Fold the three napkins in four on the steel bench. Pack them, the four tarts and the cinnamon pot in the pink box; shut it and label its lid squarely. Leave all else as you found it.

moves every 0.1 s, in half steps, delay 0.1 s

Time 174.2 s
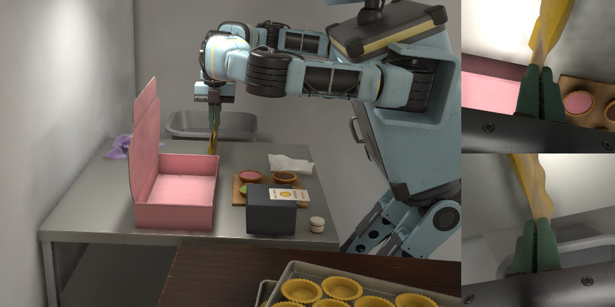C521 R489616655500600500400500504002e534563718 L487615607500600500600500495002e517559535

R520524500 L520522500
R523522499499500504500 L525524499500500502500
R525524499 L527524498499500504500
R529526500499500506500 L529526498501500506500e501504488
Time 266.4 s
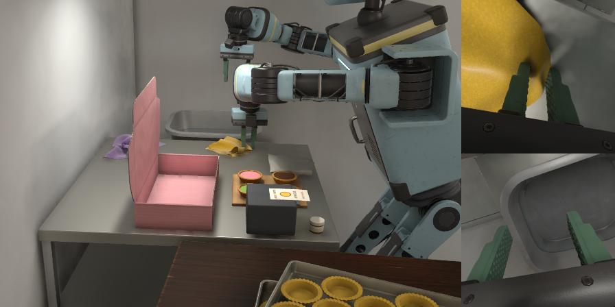C521 R505600695500600500401500513061e560568743 L515645652500600500600500509019e522574576

hold
L498508498500500500494
hold
hold
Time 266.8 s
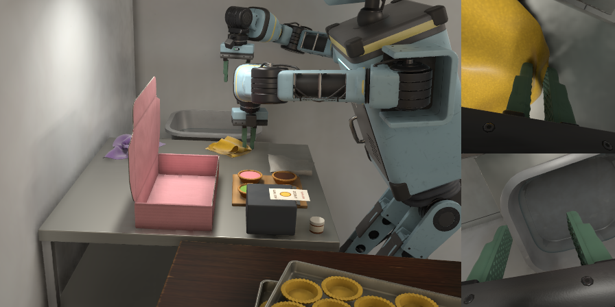C521 R505600695500600500401500513061e560568743 L515645652500600500600500509013e522574575

hold
L500508498500500500496
hold
hold
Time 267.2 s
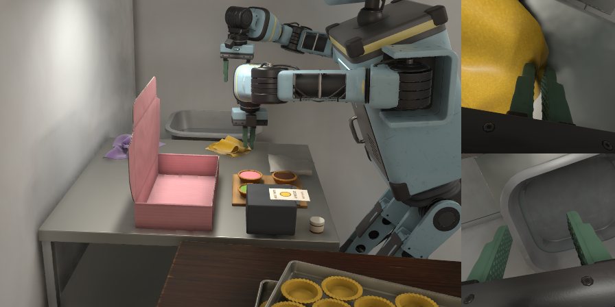C521 R505600695500600500401500513061e560568743 L515645652500600501600500509009e521574575

hold
L498508500498500500497
hold
L500508498500500500503
Le498496498
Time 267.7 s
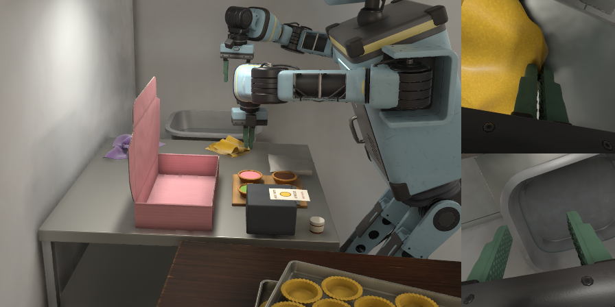C521 R505600695500600500401500513061e560568743 L515645652500600500600500509005e522574576

L498508500500500500495
hold
hold
hold
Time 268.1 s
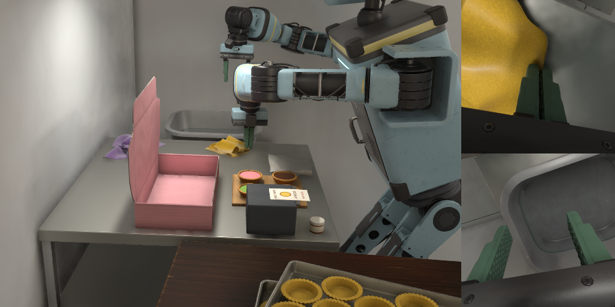C521 R505600695500600500401500513061e560568743 L515645652500600501600500509002e521573576

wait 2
L498500498
L497492497
L494480499
L494470499
L494466499
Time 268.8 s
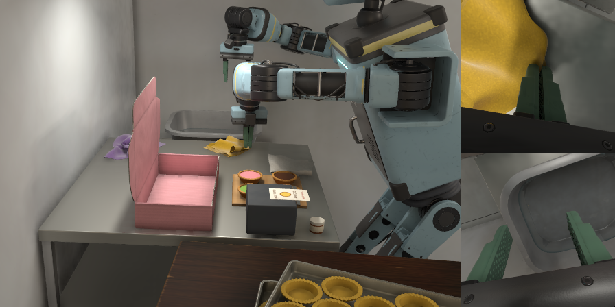C521 R504600696500600500401500513061e560568743 L514642651500600500600500509002e521571575

L494464499
L492462498
L493464496
L493466496500498500500
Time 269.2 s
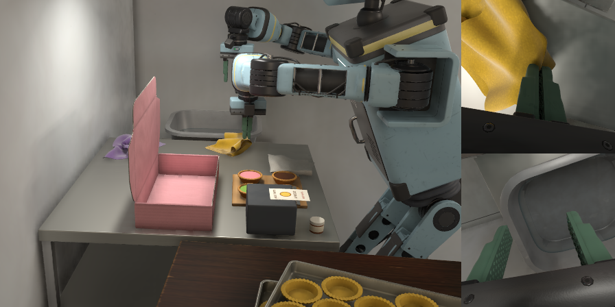C521 R505600696500600500401500513061e560568743 L513635651500600500600500509002e521568574

L493464496
L493462496498498500500e500474498
L491460494498498500500e500472498
L489458494500496500500e499474494
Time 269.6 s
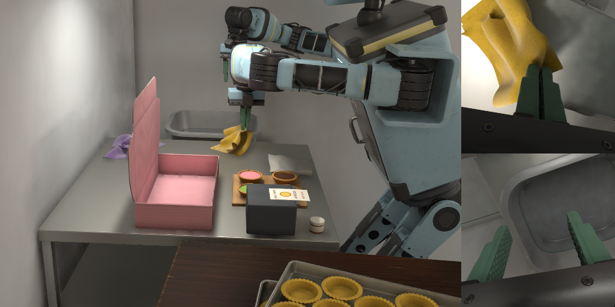C521 R505600695500600500401500513061e560568743 L511626650500600500599500510002e520562573

L489458494500494500500
L490456492500494500500
L490456492500494500500
L488458491500494500500
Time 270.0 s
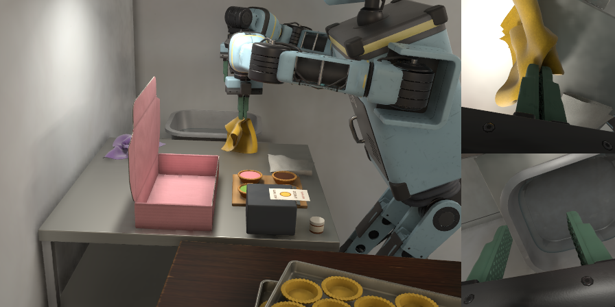C521 R505600695500600500401500513061e560568743 L509618649500600500599500514002e520559572

L490460492500494500500
L489462494
L491466494500496500500
L491472494500494500500
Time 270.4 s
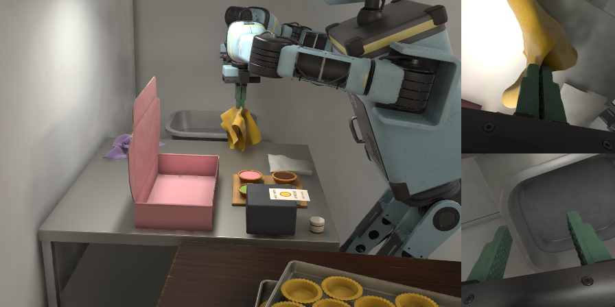C521 R505600695500600500401500513061e560568743 L507609647500600500599500517002e520554570

L493476492
L495480495500496500500
L497486497
hold
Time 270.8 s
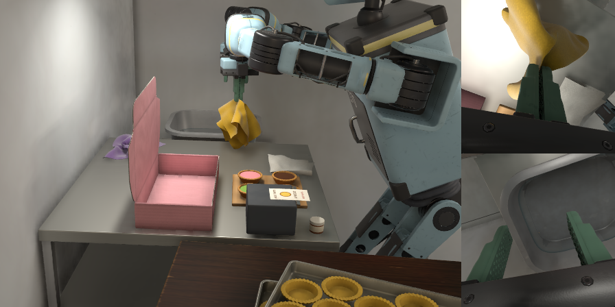C521 R505600695500600500401500513061e560568743 L505603646500600500598500521002e520552569

L500498500
hold
hold
hold
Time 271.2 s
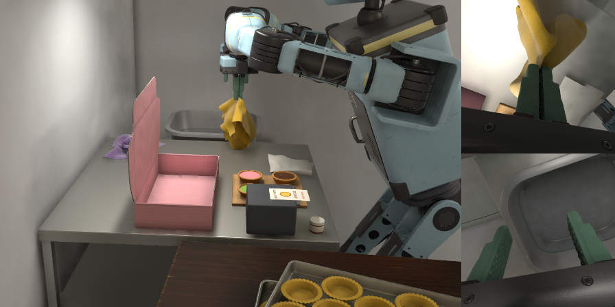C521 R505600696500600500401500513061e560568743 L505602646500600500598500521002e520551569

hold
hold
hold
hold
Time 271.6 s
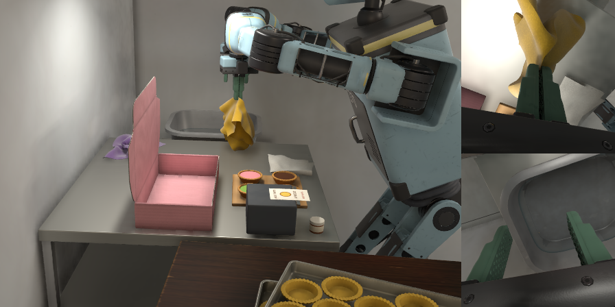C521 R505600696500600500401500513061e560568743 L505602646500600500598500521002e520551569

hold
hold
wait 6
R500508500492500500500
R500514498482500500500
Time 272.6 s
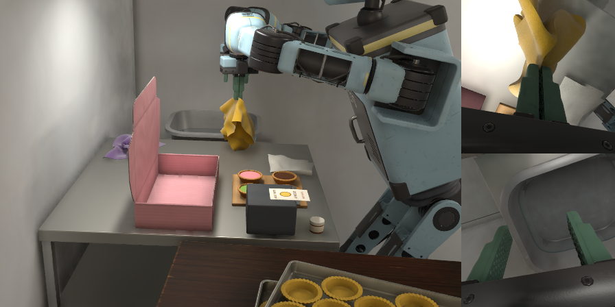C521 R505600696500600500401500513061e560568743 L505602646500600500598500521002e520552569

R500522498473500500500 L500500500
R498526498469500501500
R499528496465500502500
R501526496463500502500
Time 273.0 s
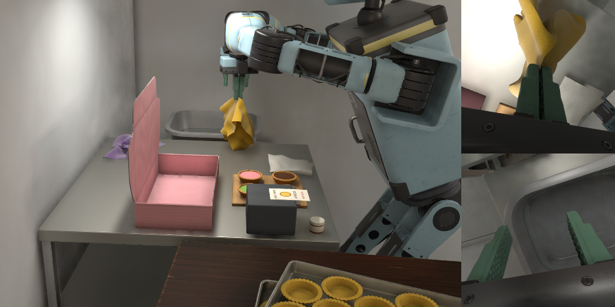C521 R504605695499598482401502513061e566571746 L505602645500600500598500521002e520552569

R500526498465500501500
R500524498469500501500
R500518498475500503500
R500512498481500502500
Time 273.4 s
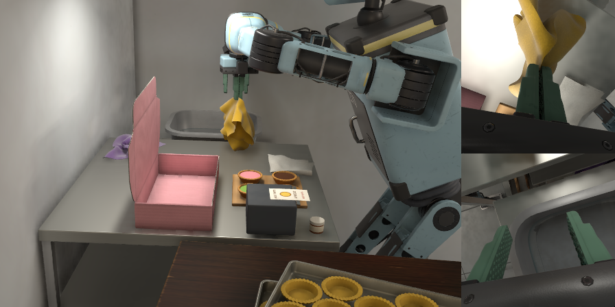C521 R505611694498590456401504513061e576574750 L505602645500600500598500521002e520552569

R500506500490500500500
hold
hold
hold
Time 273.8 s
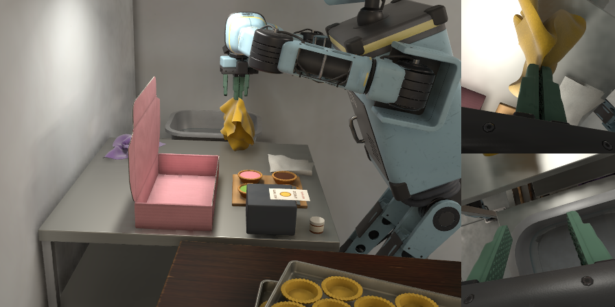C521 R504612694498587450401504512061e577574750 L505602645500600500598500521002e520552569

L475498491500498502500e500490498
L447496482499498506500
L427496476498496508500
L420498472498496508500
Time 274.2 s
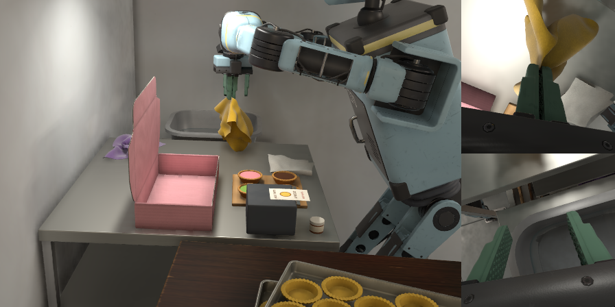C521 R505612694498587450401504512061e577574750 L495602642497600499597504523002e520550569

L415496469498496510500
L415496469498496510500
L422498473498496510500
L431498477498498510500
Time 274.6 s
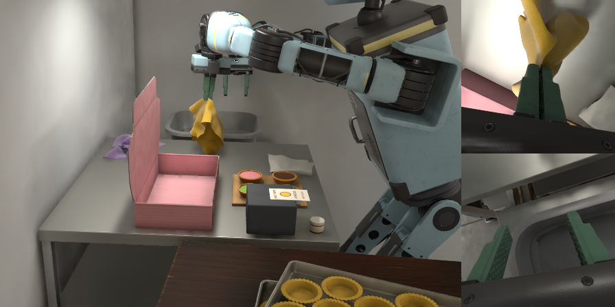C521 R505612694498587450401504512061e577574750 L479601637491600498596509525002e520551569

L449496483498498508500
L468498489
L486504497499500504500
L502510502e498498498
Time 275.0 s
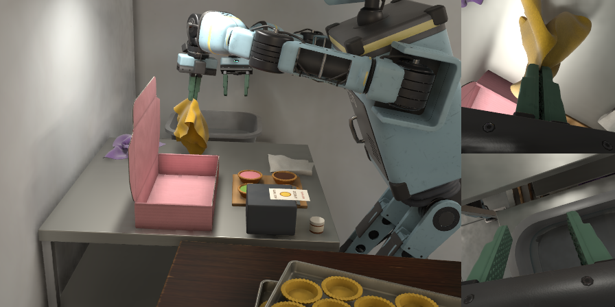C521 R505612694498587450401504512061e577574750 L470601633487599497596513526002e521552572

Re500494500 L511514505e495500493
R500500500 L515518505e498502489
L519524506
L523528507
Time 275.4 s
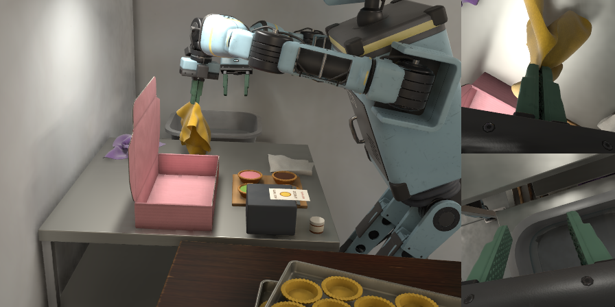C521 R504611694497587450401504512061e577573751 L472604634486599496596514526002e520552571

L525532508500498500500
L526534510499498504500
L532542511499498506500
L538546513496498509500
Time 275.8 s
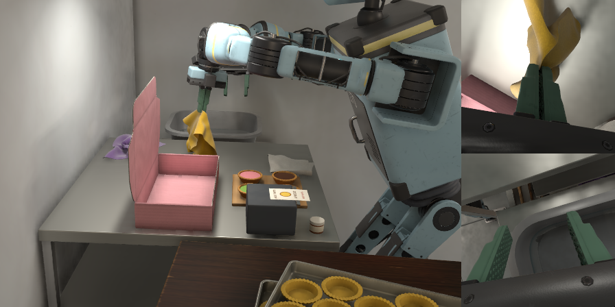C521 R504612694498587450401504512061e577573750 L478612636484599496595516527002e519555568

L540548513495498511500
L542548513495498511500
L543544511498496510500e500504508
L540542513498496508500e502506509
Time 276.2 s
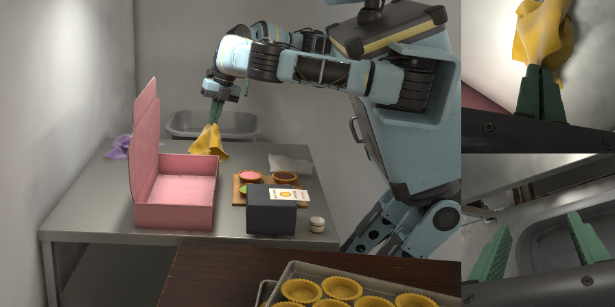C521 R504612694498587450401504512061e577573750 L487622639477597493593524528002e519558568

L538538513498498508500e503508515
L538536513497498505500e504512517
L539534511497498503500
L540534513499498504500
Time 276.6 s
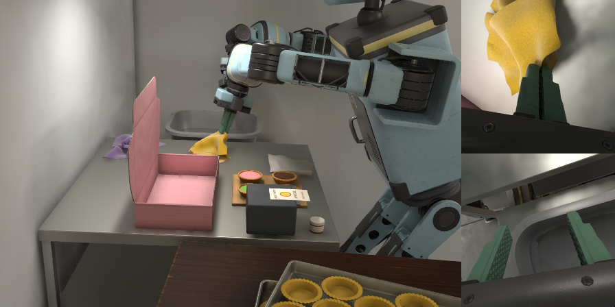C521 R504612694498587450401504512061e577573750 L496631642472595491591530529002e520561572

L538532513499498504500
L538528513499498504500
L536522512499498504500
L536518512497498503500
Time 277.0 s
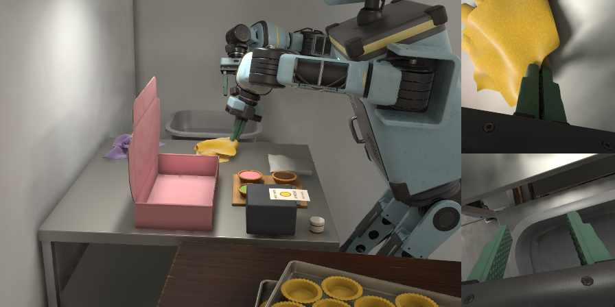C521 R504612694498587450401504512061e577573750 L504637644469595490590532530002e521563574

L536514512500498500500
L540510515501498494500
L540508515504498493500e502530502
L542510515504498491500
